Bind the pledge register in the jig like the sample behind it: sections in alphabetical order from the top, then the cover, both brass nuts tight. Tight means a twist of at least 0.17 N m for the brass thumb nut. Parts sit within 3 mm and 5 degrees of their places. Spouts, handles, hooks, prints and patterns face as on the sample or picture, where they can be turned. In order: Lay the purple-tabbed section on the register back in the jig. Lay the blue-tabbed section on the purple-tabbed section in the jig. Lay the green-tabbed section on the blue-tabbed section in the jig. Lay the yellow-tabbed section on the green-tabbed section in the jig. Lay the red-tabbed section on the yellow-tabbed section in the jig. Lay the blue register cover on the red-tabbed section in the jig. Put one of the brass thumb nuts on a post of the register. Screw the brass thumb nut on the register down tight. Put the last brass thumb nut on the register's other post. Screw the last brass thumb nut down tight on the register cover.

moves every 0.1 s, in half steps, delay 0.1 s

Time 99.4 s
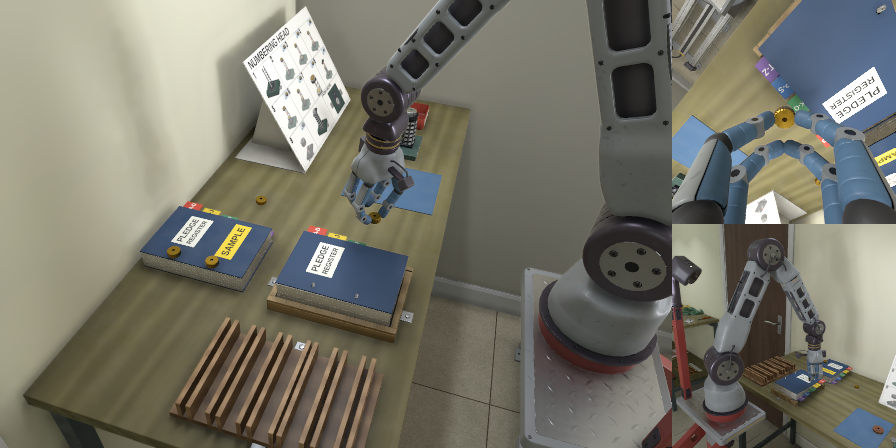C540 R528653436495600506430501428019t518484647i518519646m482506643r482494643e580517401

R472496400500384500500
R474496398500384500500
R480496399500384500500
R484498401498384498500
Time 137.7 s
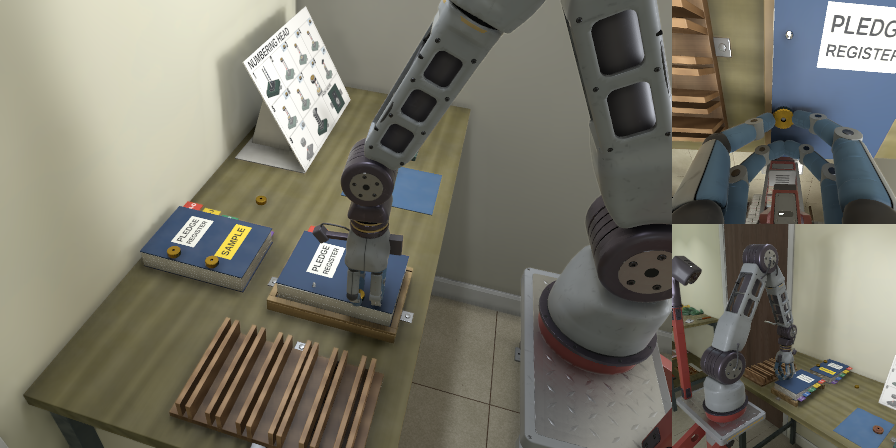C540 R527666398507600497533500594017t516483646i518517646m482505642r482495642e566521390

R497500492500564500500t503533481i498456471
R499498496500542500500i498456471
Ri498456471
Ri498456471
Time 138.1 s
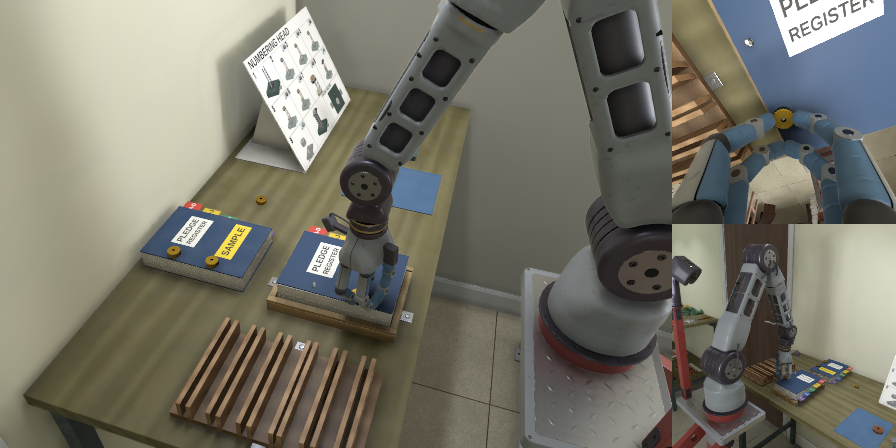C540 R526666396506600495564500577017t517483646i518517646m482505642r482495642e566521390

Ri498456471
Rt502526487i498464480m500474483r500526484
Rt501509497i499487496m500490496r500510496
Rt500499500i500500501m500500501r500501500
Ri500501500m500501500r500500499
Rt500500499r500500499
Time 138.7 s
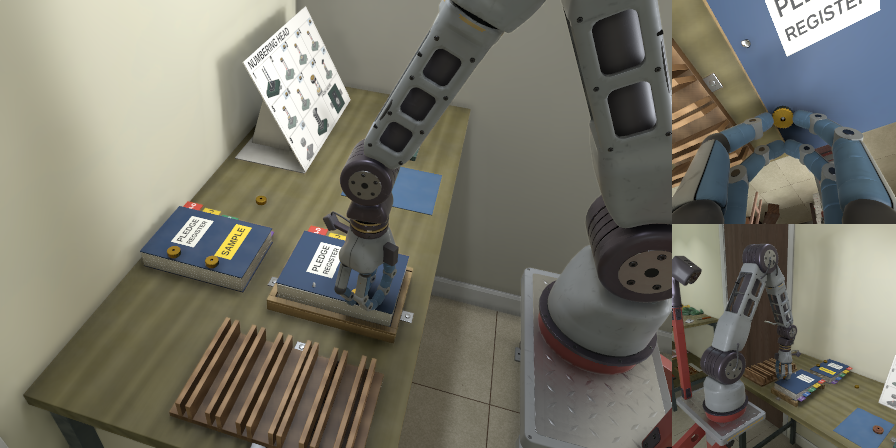C540 R527666396506600495564500576022t517481646i518518647m482507644r482494643e566521390

Ri500500499m500500499r500500499
Rt500498499i500502499m500502499r500498499
Rt501494500i500507500m500510501r500490502
Rt502489500i500511500m500517502r500483503
Rt502488500i500512500m500520503r500480503
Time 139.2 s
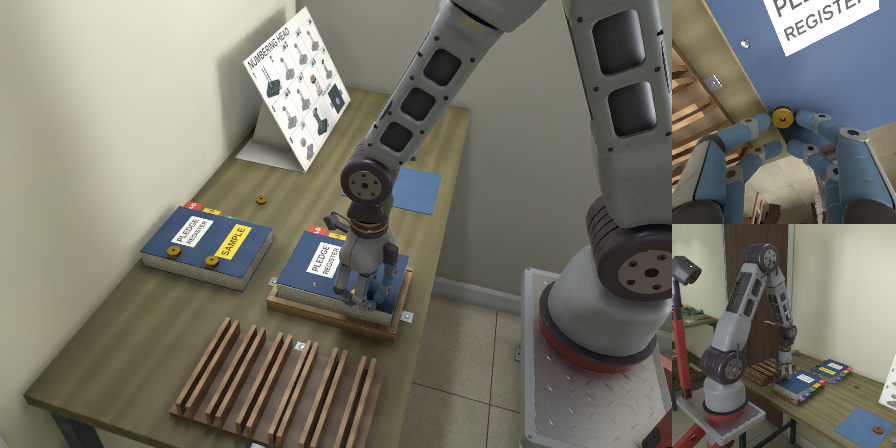C540 R527666397506600495565500576035t517474646i518525646m482516644r482485644e566521390

Rt501489500i500511500m500518502r500481502
Rt500490501i500511501m500516502r500484502
Rt500491501i500510501m500513501r500487501
Rt500495500i500506500
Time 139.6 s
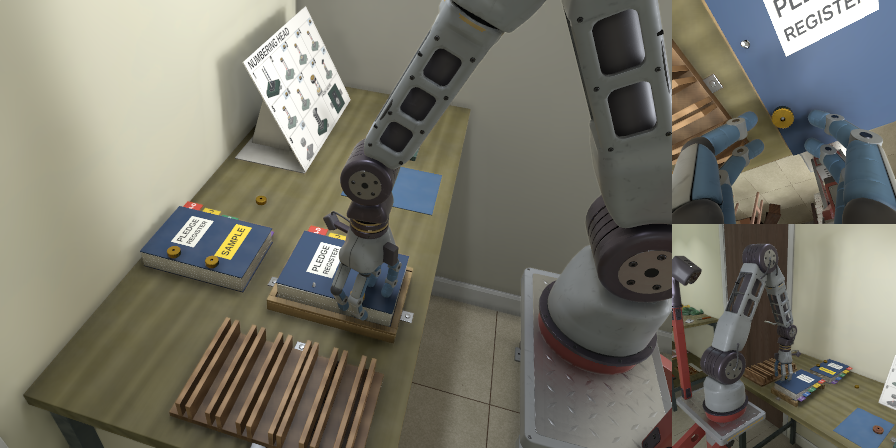C540 R527666397506600495565500576062t518460647i518538647m482537647r482463647e566521390

Rt500499500
hold
Rr500499500
hold
R500498500
R500496500
R500490500
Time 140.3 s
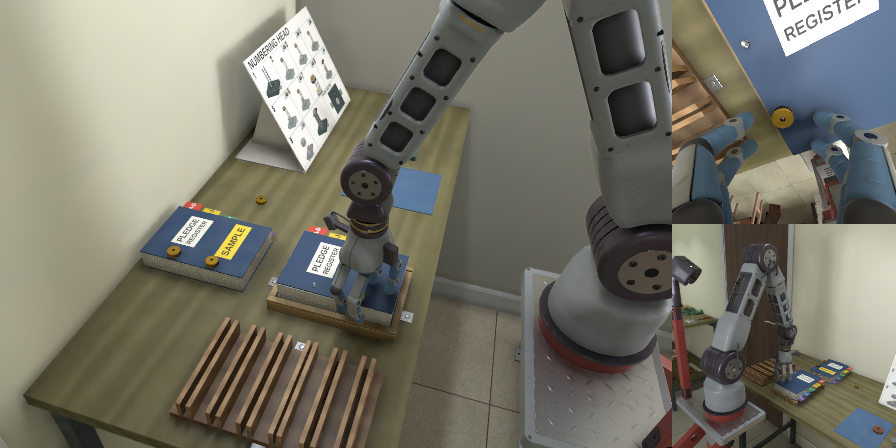C540 R527666397506600495565500576066t518459647i518541647m482540647r482460647e567521390

R498478502
R495468507
R487464523500492500500
R477466541500480500500
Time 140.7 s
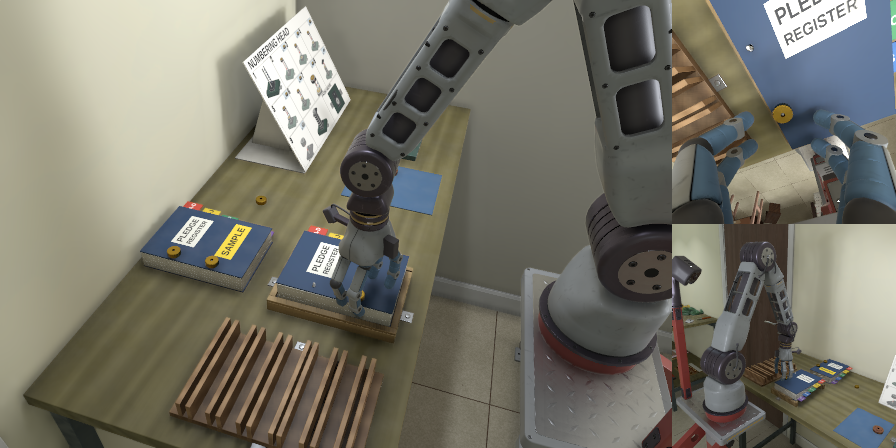C540 R526661398506600495564500577066t518459647i518541647m482540647r482460647e571519390

R464476566500458500500
R453486587500440500500
R445496602500432500500
R440500609502428500500
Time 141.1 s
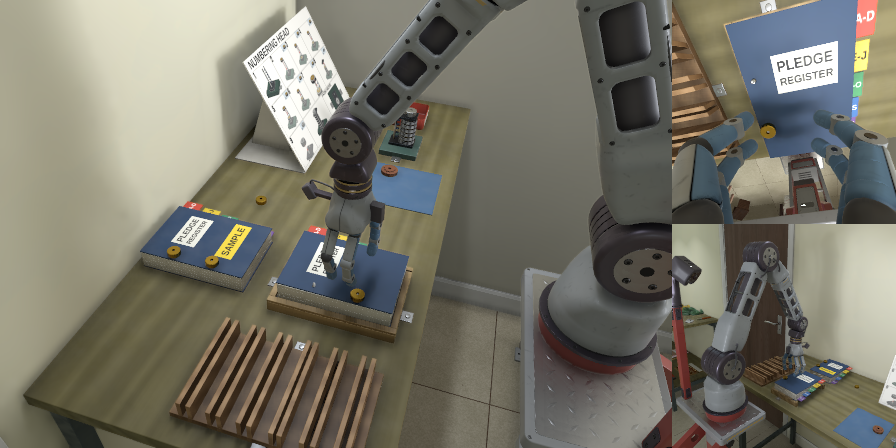C540 R517656414507600497534501594066t518459647i518541647m482541647r482459647e568522397

R436502611502426500500
R434500611502426500500
R434502611502426500500
R432502610502426500500
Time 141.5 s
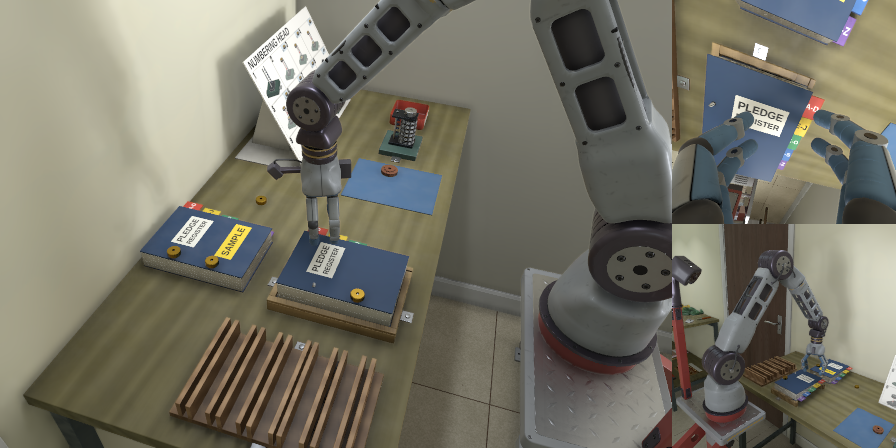C540 R503656438507600501479501598066t518459647i518541647m482541647r482459647e558530409

R430502610502426500500
R430500610502426500500
R428500608502426500500
R428502606502428500500
